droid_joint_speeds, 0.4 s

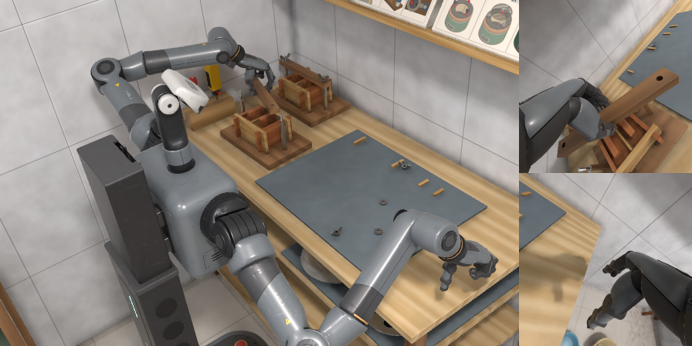R joints -9 57 30 119 55 -86 18, 465 -522 120, 0 0 -100, 98 -20 0, 90, tips 16 -8 123, 28 97 126, 6 101 125, -13 41 67. L joints 61 118 -51 122 109 -52 12, 515 380 230, 1 -1 -100, -97 26 -1, 26, tips 16 -25 123, 25 -68 125, 6 -68 124, -13 -42 56. Torso joints 542. Base. Camera -337 -1099 1163, 38 70 -60, 83 -55 -12

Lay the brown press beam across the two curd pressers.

[0.00, 0.00, 0.00, 0.00, 0.00, 0.00, 0.00, 0.06, 0.000, 0.000, 0.000, 0.000, 0.000, 0.000, 0.000, 0.000, 0.000, 0.000, 0.000, 0.000, -0.19, 0.01, -0.03, 0.04, -0.58, 0.05, 0.85, 0.88, 0.000, 0.000, 0.000, 0.000, 0.000, 0.000, 0.000, 0.000, 0.000, 0.000, 0.000, 0.000, 0.000, 0.000, 0.000, 0.000]
